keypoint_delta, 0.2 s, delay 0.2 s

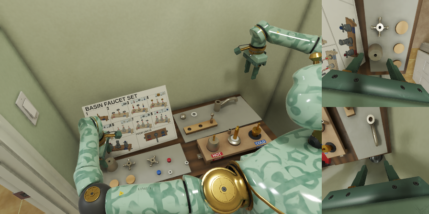R 381 595 799, 0 100 1, -24 -1 97, 49. L -315 734 458, 0 100 0, -3 0 -100, 67. Base. Camera 1675, -7 70 71, 99 10 0

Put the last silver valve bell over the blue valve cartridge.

R500500500 L500511500500500500500500500 B500500500
